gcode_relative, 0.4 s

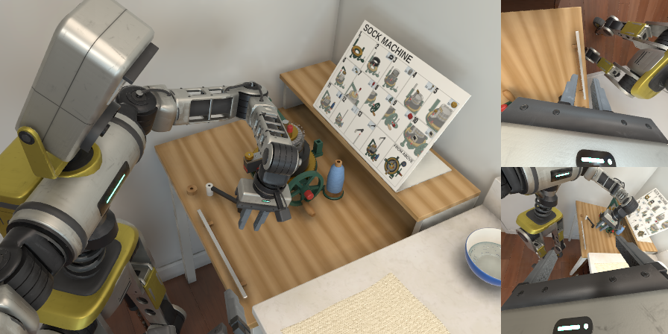R 356 -239 468, -34 81 -48, 66 57 49, 110. L 329 148 216, -29 -10 -95, -89 -35 30, 26. Base. Camera 503 -518 1061, -18 70 -69, 97 25 0

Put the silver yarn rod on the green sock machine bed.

T2 G91 G1 X-58.2 Y-1.4 Z-66.2 A23.0 B9.0 C11.7 S25.8
